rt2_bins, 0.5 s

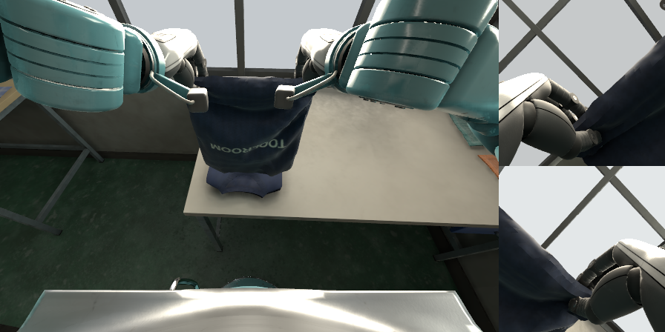R 456 -96 1175, 41 1 -91, 91 4 41, 4, tips 13 41 123, 20 59 125, 4 61 125. L 456 99 1175, 41 -6 -91, -90 12 -41, 5, tips 20 -38 124, 24 -57 126, 4 -58 125. Base. Head 0 55. Camera 130 2 1382, 57 0 -82, 0 -100 0

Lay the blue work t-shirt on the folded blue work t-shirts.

0 128 128 128 128 128 128 255 128 128 128 128 128 128 128 128 128 128 128 128 128 128 128 255 128 128 128 128 128 128 128 128 128 132 159 122 128 128
